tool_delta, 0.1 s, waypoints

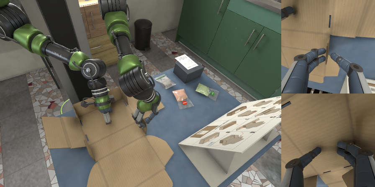R -123 622 385, 8 100 3, -24 -1 97, 40, tips 0 -26 143, 12 31 144, -12 30 146. L 35 580 335, -8 98 -17, 86 16 48, 11, tips 0 15 145, 12 -14 146, -12 -13 147. Base. Camera 640, 2 77 64, 100 -3 0

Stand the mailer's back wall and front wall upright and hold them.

R502500512501499500509t500494502i500502503m500502501 L499500501500500500494t500496500i500503500m500504500 B500500500
